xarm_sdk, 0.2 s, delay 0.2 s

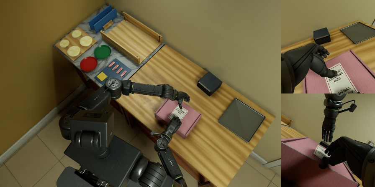R 446 -143 94, 65 9 -75, 76 -17 63, 11, tips 13 29 104, 17 52 105, 4 53 105, -10 53 102, -24 55 92. L 556 -156 135, -21 -40 -89, -97 18 15, 56, tips 13 -5 104, 18 -74 105, 3 -73 105, -10 -73 103, -22 -72 92. Base. Camera 11 -268 1382, 34 28 -90, 51 -86 -7
right.set_servo_cartesian([445.5, -142.5, 93.9, 139.9, -10.2, 86.1])
right.set_gripper_position(117)
right.move_thumb(13.5, 28.7, 103.9)
right.move_index(17.5, 52.1, 105.1)
right.move_middle(3.5, 52.6, 105.1)
right.move_ring(-10.4, 53.4, 102.3)
right.move_little(-23.6, 55.3, 91.8)
left.set_servo_cartesian([556.2, -156.3, 134.8, 170.5, -25.5, -96.2])
left.set_gripper_position(589)
left.move_thumb(12.8, -5.3, 104.4)
left.move_index(17.9, -74.4, 105.1)
left.move_middle(3.3, -73.0, 105.4)
left.move_ring(-10.4, -73.3, 102.6)
left.move_little(-22.3, -72.3, 92.4)
base.move(0.0, 0.0, 0.0)

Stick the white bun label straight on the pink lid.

right.set_servo_cartesian([445.6, -142.6, 87.6, 140.3, -10.1, 86.1])
right.set_gripper_position(409)
right.move_thumb(10.0, 1.3, 105.4)
right.move_index(17.5, 52.5, 104.7)
right.move_middle(3.6, 52.1, 105.6)
right.move_ring(-10.4, 53.6, 102.3)
right.move_little(-23.5, 55.1, 91.8)
left.set_servo_cartesian([554.4, -160.0, 131.8, 190.7, -25.7, -113.2])
left.set_gripper_position(585)
left.move_thumb(12.9, -5.2, 104.2)
left.move_index(17.9, -74.5, 105.2)
left.move_middle(3.3, -73.3, 105.4)
left.move_ring(-10.4, -73.8, 102.6)
left.move_little(-23.5, -74.9, 91.8)
base.move(0.1, 0.0, 0.0)
